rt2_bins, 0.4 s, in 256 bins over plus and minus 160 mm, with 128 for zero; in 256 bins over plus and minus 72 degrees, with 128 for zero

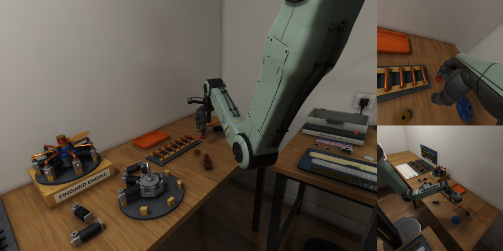R 573 -332 83, 4 6 -100, 74 -68 -1, 56, tips 20 18 149, 31 94 150, 8 94 150, -13 48 80. Base. Camera 9 380 475, 63 -68 -38, -75 -66 -5

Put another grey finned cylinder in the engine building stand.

0 128 128 128 128 128 128 130 128 128 128 128 128 128 128 128 128 128 128 128 93 128 128
